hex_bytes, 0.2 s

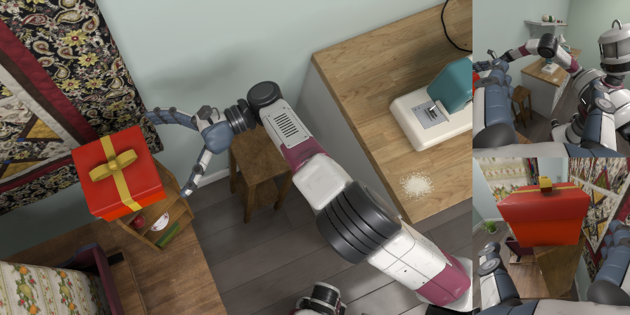R -145 780 288, -90 19 -40, -41 0 91, 126, tips 0 -92 134, 23 91 136, 0 91 136, -23 91 136. L -29 572 -159, 65 11 75, 76 -3 -65, 126, tips 0 76 145, 23 -74 147, 0 -74 147, -23 -74 147. Camera 1278, 0 94 34, 100 0 0

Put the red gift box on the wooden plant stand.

7FE7FF8CF800800800000800800800800800800800800800800800800800800800800800800000800800800800800800800800800800800800
